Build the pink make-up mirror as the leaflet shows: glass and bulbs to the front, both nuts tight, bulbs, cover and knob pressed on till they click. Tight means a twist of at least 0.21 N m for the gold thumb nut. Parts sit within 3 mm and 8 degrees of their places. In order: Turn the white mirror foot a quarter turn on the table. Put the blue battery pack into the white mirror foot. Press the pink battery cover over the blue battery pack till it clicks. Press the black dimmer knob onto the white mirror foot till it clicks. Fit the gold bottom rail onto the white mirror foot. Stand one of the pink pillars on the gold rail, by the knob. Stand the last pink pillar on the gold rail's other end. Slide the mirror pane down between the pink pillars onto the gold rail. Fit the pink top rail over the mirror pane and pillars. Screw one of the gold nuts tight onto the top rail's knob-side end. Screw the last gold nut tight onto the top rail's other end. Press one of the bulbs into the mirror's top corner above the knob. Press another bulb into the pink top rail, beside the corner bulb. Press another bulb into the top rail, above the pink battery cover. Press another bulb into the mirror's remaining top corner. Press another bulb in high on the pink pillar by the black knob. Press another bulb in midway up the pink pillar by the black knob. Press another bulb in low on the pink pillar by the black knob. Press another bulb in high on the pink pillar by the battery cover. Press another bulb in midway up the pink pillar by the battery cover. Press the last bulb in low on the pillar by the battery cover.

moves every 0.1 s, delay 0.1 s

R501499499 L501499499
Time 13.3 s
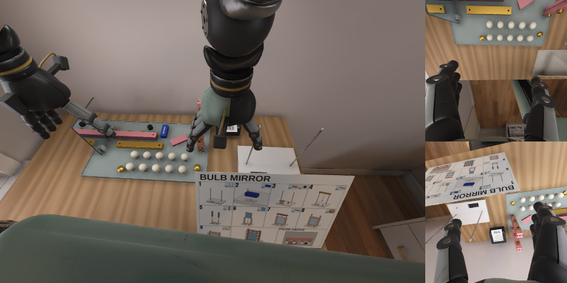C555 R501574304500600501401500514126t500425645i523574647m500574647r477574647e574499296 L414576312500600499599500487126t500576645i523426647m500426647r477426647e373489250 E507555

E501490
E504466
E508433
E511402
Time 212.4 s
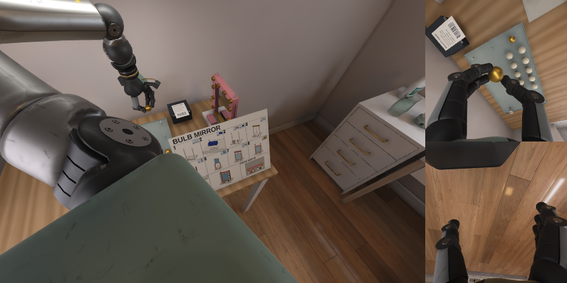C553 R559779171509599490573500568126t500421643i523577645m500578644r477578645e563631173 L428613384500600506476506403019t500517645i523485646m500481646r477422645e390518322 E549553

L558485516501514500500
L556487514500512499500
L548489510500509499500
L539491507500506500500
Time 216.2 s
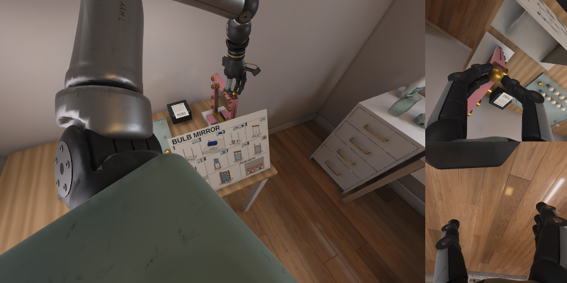C553 R559779170509599490573500568126t500421643i523577645m500578644r477578645e562632173 L516606396502600503439504421018t500518645i523485646m500481646r477422645e455507355 E549553

hold
Lt500488496i500509497m500511496
L499501499t500486494i500511496m500513495
Lt500484494i500512496m500514495
L499500498500502500500t500485494m500513495
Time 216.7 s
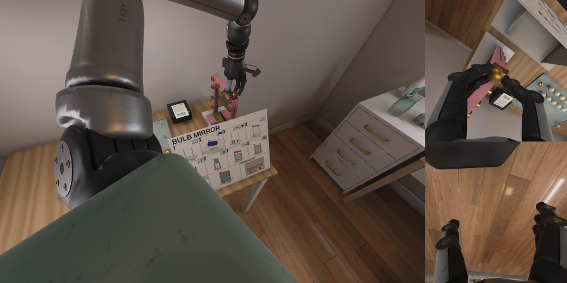C553 R559779170509599490573500568126t500421643i523577645m500578644r477578645e562632173 L516607396502600504439504421018t500517645i523486646m500482646r477422645e455508355 E549553

L500500499501513500500t500486494i500511496
L500500500500526500500t500487495m500512496
L501500500500539501500
L502500501500549501500e508497498
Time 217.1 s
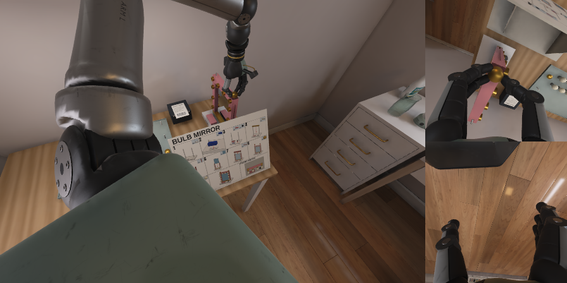C553 R559779170509599490573500568126t500421643i523577645m500578644r477578645e562632173 L517607397503600503420504440018t500517645i523486646m500481646r477422645e456507355 E549553

L503500500500555500500i500510496
L503501499500555500500t500488495e507500500
L504500498501556500500m500511496e507503502
L504500497500555500500i500509497e508504502
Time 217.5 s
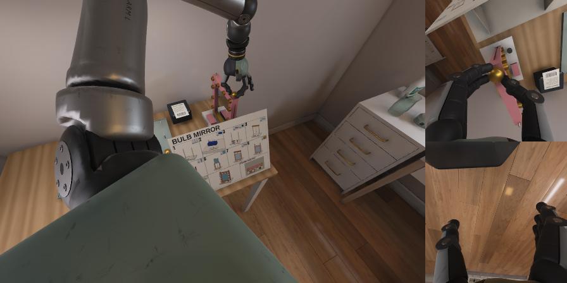C553 R559779170509599490573500568126t500421643i523577645m500578644r477578645e563631173 L518607397504600499402504517018t500518645i523486646m500482646r477422645e458506354 E549553

L503501496500554501500e509504502
L503501496501555501500e509504502
L502500495500555500500e509502501
L501500494500556500500e509502501
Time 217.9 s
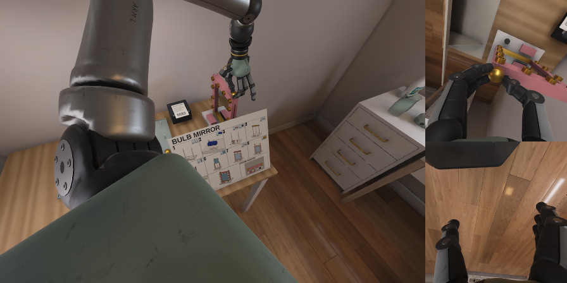C553 R559779170509599490573500568126t500421643i523577645m500578644r477578645e563631173 L520607397502600496445504584018t500518645i523486646m500482646r477422645e461507354 E549553

L501501494500555500500e508502501
L500501494500555500500e507502501
L499501493500554501500e506501500
L498501494500555501500e505501500
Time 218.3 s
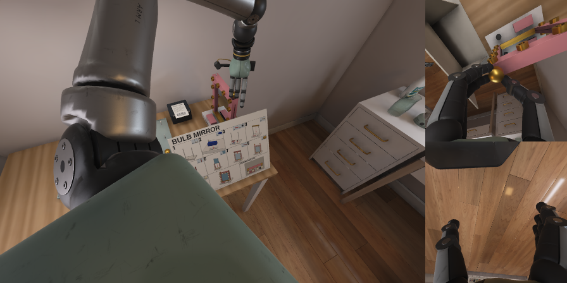C553 R559779170509599490573500568126t500421643i523577645m500578644r477578645e563631173 L520607395499600495525505597018t500518645i523486646m500482645r477422645e464507354 E549553

L497501494500555500500e502502501
L497500494500554500500e499502501
L496500495500555500500e500500500
L495501496500555500500e499500500
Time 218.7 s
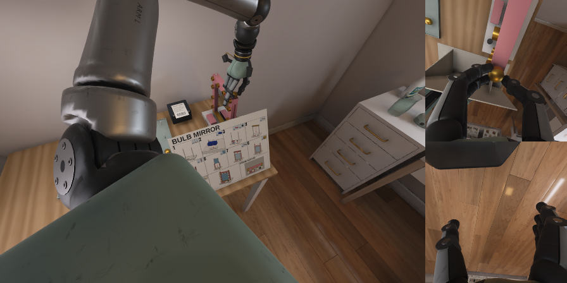C553 R559779170509599490573500568126t500421643i523577645m500578644r477578645e563631173 L519607393496600497588505548018t500518645i523486646m500483645r477422645e464507354 E549553

L495501497500555501500e496503502
L495500497500555501500e496501501
L495501498500555500500e495499500
L495500499500556500500e494499500
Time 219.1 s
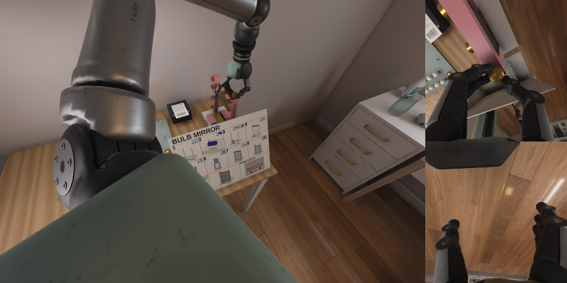C553 R559779170509599490573500568126t500421643i523577645m500578644r477578645e563631173 L518607393494600501595506468018t500518644i523486646m500483645r477422645e463507354 E549553

L495500500500556500500e496496498
L496500500500554500500e499493496
L497500500500545501500e501493495
L498500500500534501500
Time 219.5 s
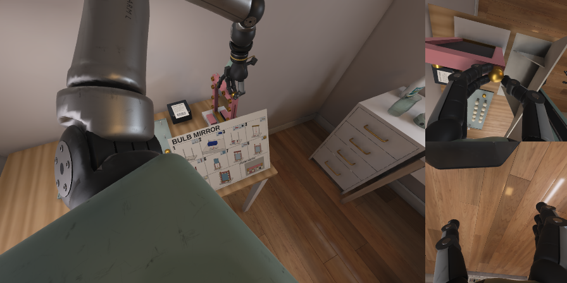C553 R559779170509599490573500568126t500421643i523577645m500578644r477578645e562631173 L516607394497600504543505410018t500518644i523486646m500482645r477422645e460505353 E549553

L498500499500518500500
L499500498500507500500
L499500498
hold
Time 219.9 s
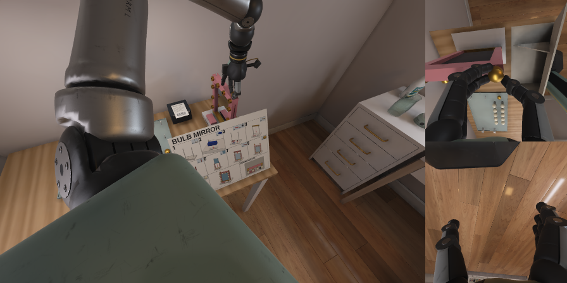C553 R559779170509599490573500568126t500421643i523577645m500578644r477578645e563631173 L516607395498600505521505402018t500518644i523486646m500482646r477422645e460503352 E549553

Lt500491497i500507498m500508498
L500499499497499499500t500497499i500503499m500503499
L500498501495499498500t500501500i500499500m500499500
L500499501497498498500
L500499500499496499500i500499500m500499500
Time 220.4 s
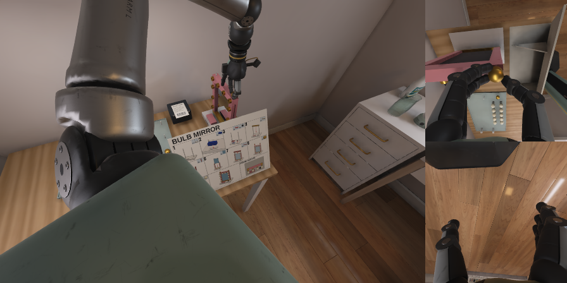C553 R559779170509599490573500568126t500421643i523577645m500578644r477578645e563631173 L516607395499600501522501402020t500519645i523485646m500481646r477422645e460504353 E549553

L500499499500487500500t500500499i500499500m500499500
L500499498500477500500t500502500i500497500m500497500
L501499497500463500500t500504500i500496500m500496500
L501499497500451500500m500498500
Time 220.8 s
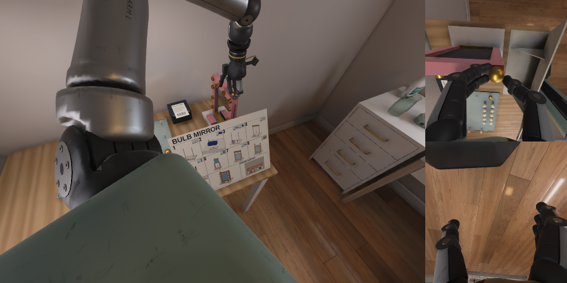C553 R559779170509599490573500568126t500421643i523577645m500578644r477578645e563631173 L516607395500600500540500409024t500521645i523483646m500480646r477422645e459505354 E549553

L501499497500445500500i500497500r500495498e496513508
L501499496500444500500i500496500r500487493
L502499497500444500500t500501500r500486492
L503499498500444500500m500500501r500487491
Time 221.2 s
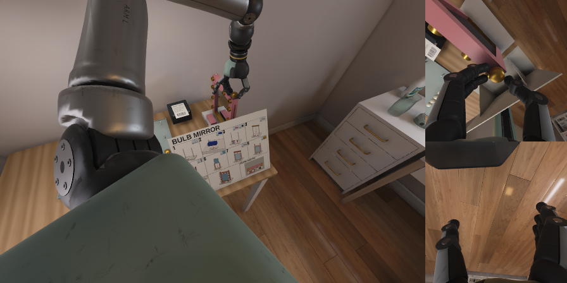C553 R559779170509599490573500568126t500421643i523577645m500578644r477578645e562632173 L517607394499600500593501464029t500524645i523479646m500477646r477417643e457510356 E549553

L503499498500445500500t500501500m500499501r500488491
L503499499500445500500r500491493
L503499500500444499500r500493495
L502499501500444500500e504503501
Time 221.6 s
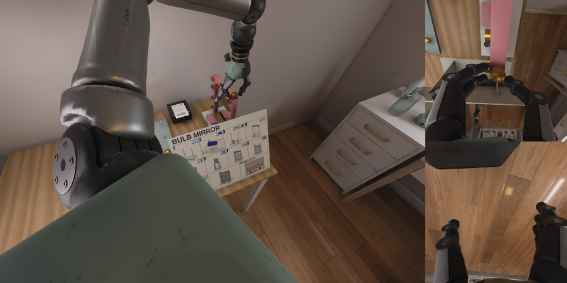C553 R559779170509599490573500568126t500421643i523577645m500578644r477578645e562632173 L519607393499600500589501545030t500525645i523477646m500477647r477402632e457513358 E549553

L501499501500445500500e507498499
L502499501500445500500
L501499502500444500500e504500500
L499500503500444500500
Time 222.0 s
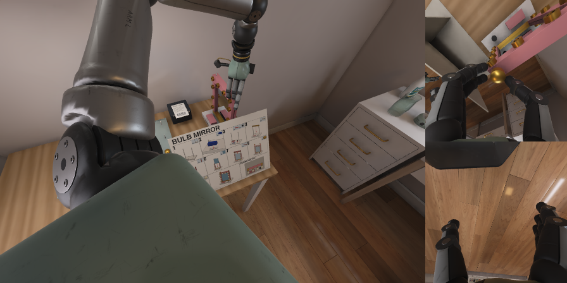C553 R559779170509599490573500568126t500421643i523577645m500578644r477578645e563631173 L520607394499600500525500597031t500525645i523477646m500477647r477398630e458514358 E549553

L499499503500444500500e502499499
L498499502500444500500r500500499
L499498501501445500500e502500500
L498499501500444500500r500499499
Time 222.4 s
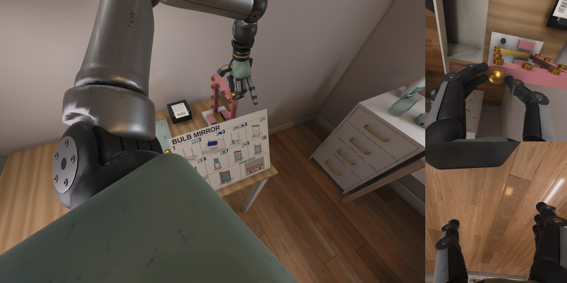C553 R559779170509599490573500568126t500421643i523577645m500578644r477578645e563631173 L520607396499600500444500583031t500525645i523477646m500477647r477398630e459514358 E549553

L497498501500444499500e499498499
L496499501500445499500
L496499499500444500500e499499499
L496500498500444500500e499501500
